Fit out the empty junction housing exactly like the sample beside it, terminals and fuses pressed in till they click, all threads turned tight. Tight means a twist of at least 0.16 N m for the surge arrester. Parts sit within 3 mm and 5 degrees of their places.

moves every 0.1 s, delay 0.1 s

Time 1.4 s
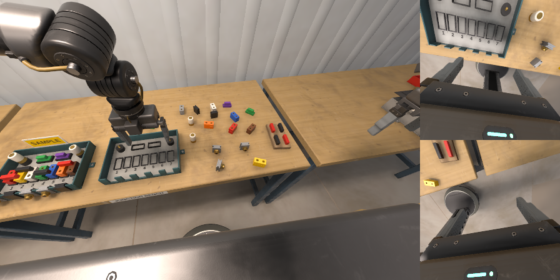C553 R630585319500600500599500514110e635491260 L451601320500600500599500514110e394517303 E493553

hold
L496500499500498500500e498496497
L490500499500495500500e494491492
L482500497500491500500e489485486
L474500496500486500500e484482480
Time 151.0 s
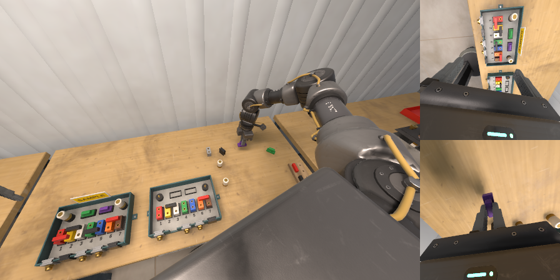C549 R543671386500600501514501401013e581565357 L374602268500600500506500600110e356516212 E472549

R455500459
R455500458499498500500
R453500459500498500500e469502506
R454500460500498500500
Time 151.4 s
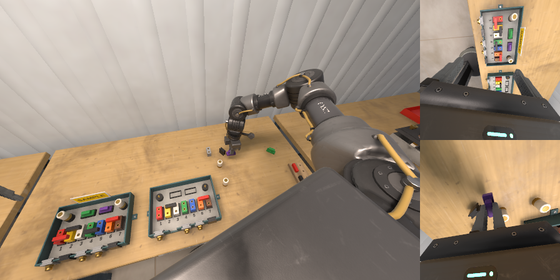C549 R525671370500600500517500401013e572566359 L374602268500600500506500600110e356516212 E472549

R454500460500498500500
R455500460500498500500
R455500459500498501500
R454500459499498501500
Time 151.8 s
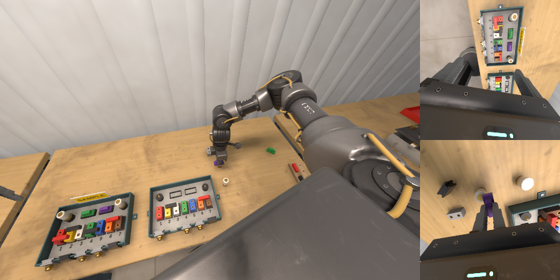C549 R507671354500600501519501402013e556569360 L374602268500600500506500600110e356516212 E472549

R454500460499498500500
R454500459500498500500
R454500459500498500500e446506490
R456501461500498500500
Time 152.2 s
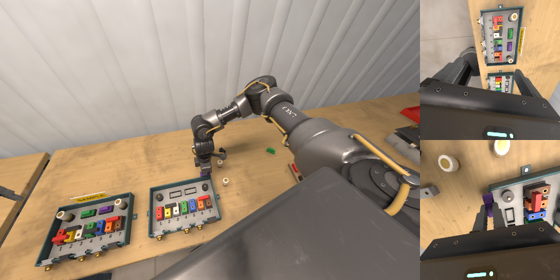C549 R489671338500600500522500402013e536572357 L374602268500600500506500600110e356516212 E472549

R463508467
R472517474500499500500
R485522486
R494521495
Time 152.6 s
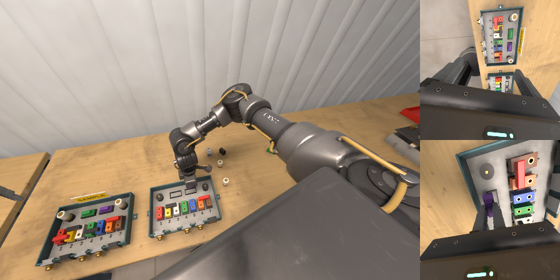C548 R476676326500600500524500403013e522578351 L374602268500600500506500600110e356516212 E472549

R500515500
R500508500
R500503500
hold
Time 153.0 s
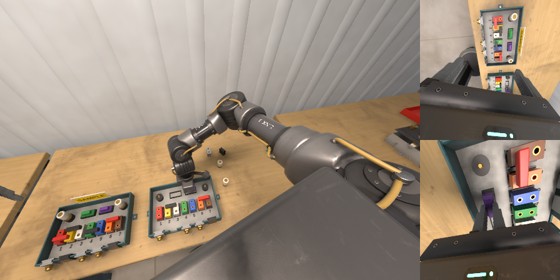C549 R475681325500600500524500403013e521581350 L374602268500600500506500600110e356516212 E472549

hold
hold
hold
R501502499
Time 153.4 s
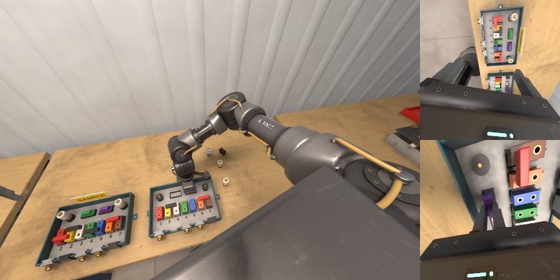C549 R475681325500600500524500403013e521581350 L374602268500600500506500600110e356516212 E472549

R501504499
R501507499
R501508500
R501511500
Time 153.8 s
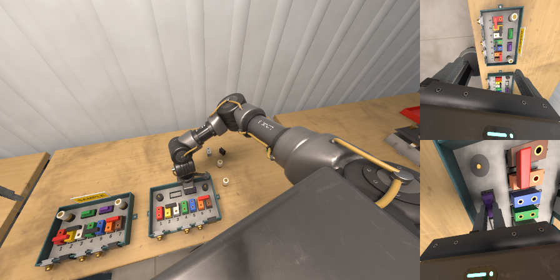C549 R476684325500600500524500403013e521583350 L374602268500600500506500600110e356516212 E472549

R501514500
R501516500
R501517500
R501514500
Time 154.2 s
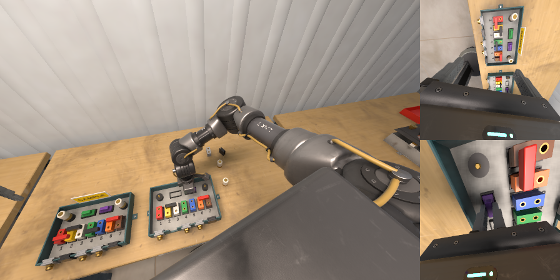C548 R475686326500600501524501403013e521585350 L374602268500600500506500600110e355516213 E472549

hold
hold
R501506500
R501499500
R501498500
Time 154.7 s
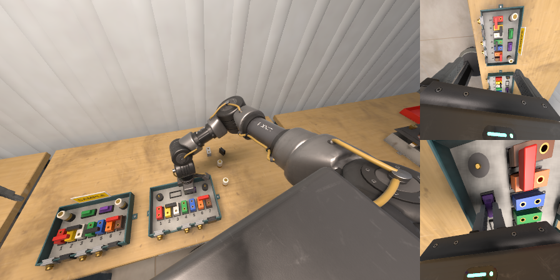C549 R475686325500600500524501403013e521584349 L374602268500600500506500600110e356516212 E472549

hold
hold
hold
hold
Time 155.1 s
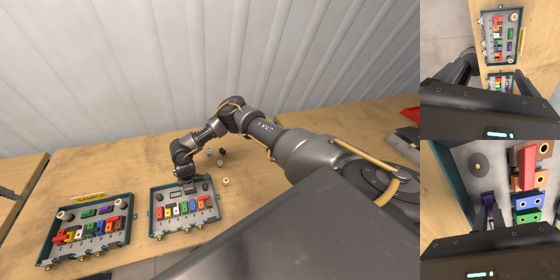C549 R475686325500600500524500403013e522584349 L374602268500600500506500600110e356516212 E472549

R501498500500500500510
hold
hold
hold
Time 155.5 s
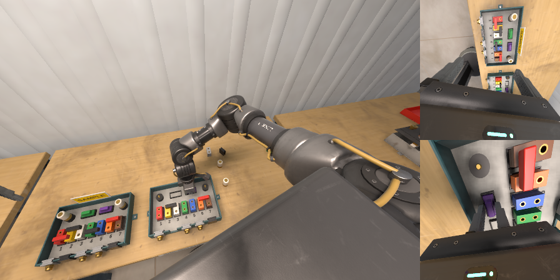C549 R476685325500600500524500403023e522584350 L374602268500600500506500600110e356516212 E472549

R500494500
R501484501
R511477506500502500500
R527477514500505500500
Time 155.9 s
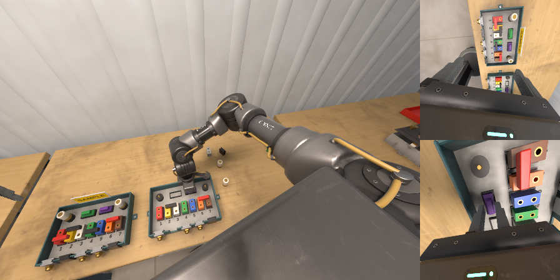C549 R477680325500600500523500403023e524580351 L374602268500600500506500600110e356516212 E472549

R543484522500508500509
R552493527500510500500
R556499529500510500500e557491512
R555501530500510500500
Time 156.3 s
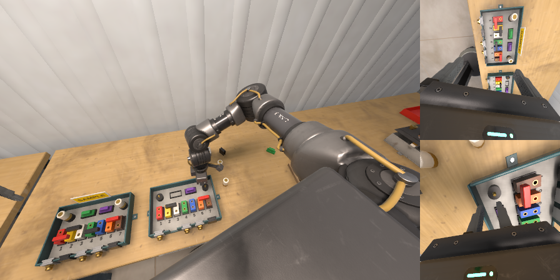C549 R495676335500600500511500401032e543576357 L374602268500600500506500600110e356516212 E472549

R554500530500510500500
R555500529500510500500
R556500529500510499500
R555500528500511500500
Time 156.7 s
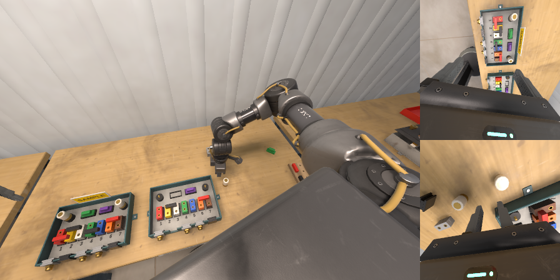C549 R517676347500600500497500400032e567573358 L374602268500600500506500600110e356516212 E472549

R555500529500511500500
R555500529500510500500e549489489
R555500529500510500500
R554500529500510500500
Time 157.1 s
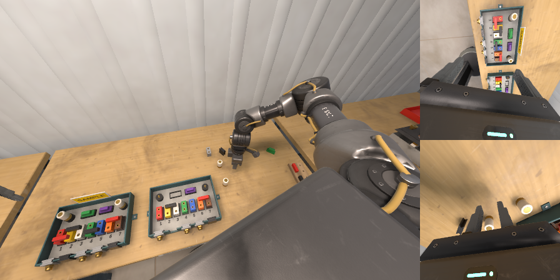C549 R538676359500600500483500401032e587569354 L374602268500600500506500600110e356516212 E472549

R555499529500510500500
R554499530500510500500
R555500529500511500500
R555500529500511500500
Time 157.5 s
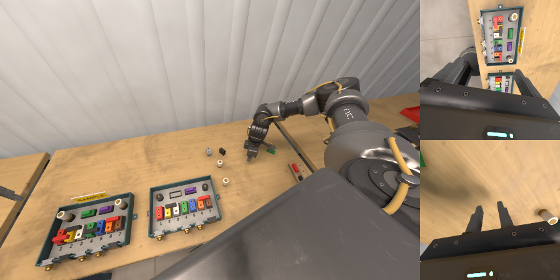C549 R560676371499600500469500405032e601567348 L374602268500600500506500600110e356516212 E472549

R554500529500510500500
R555500530501510499500
R554500528501510499500e510497494
R553500527500510499500
